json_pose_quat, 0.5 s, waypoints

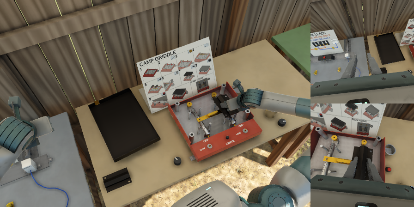R 586 -463 122, 54 0 -84, 0 -100 0, 35. L 566 338 488, 58 0 -82, 1 -100 0, 38. Base. Camera -3 124 1239, 54 -19 -82, -40 -92 -5
{"right": {"position": [0.586, -0.463, 0.122], "rotation": [0.000, -0.960, 0.000, -0.280], "gripper": 0.035}, "left": {"position": [0.566, 0.338, 0.488], "rotation": [0.002, -0.953, -0.002, -0.302], "gripper": 0.038}, "base": [0.000, 0.000, 0.000]}

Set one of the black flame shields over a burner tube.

{"right": {"position": [0.585, -0.461, 0.112], "rotation": [0.002, -0.961, 0.001, -0.278], "gripper": 0.030}, "left": {"position": [0.566, 0.337, 0.488], "rotation": [0.001, -0.953, -0.003, -0.302]}}
